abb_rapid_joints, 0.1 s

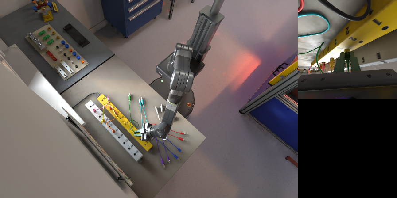R joints -31 62 91 -72 48 142, 626 138 56, 45 -55 -71, 77 64 0, 14. Torso joints 507. Base. Camera 808 355 1302, -31 -25 -92, -71 71 5
MoveAbsJ [-31.3,62.3,90.6,-71.6,47.5,142.3], vmax, fine, tool0;
g_MoveTo 13.8;
Set_torso [506.8];
Set_base [0.0,0.0,0.0];

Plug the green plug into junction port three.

MoveAbsJ [-31.4,62.3,90.6,-71.7,47.8,142.4], vmax, fine, tool0;
g_MoveTo 27.7;
Set_base [-0.1,0.1,0.0];
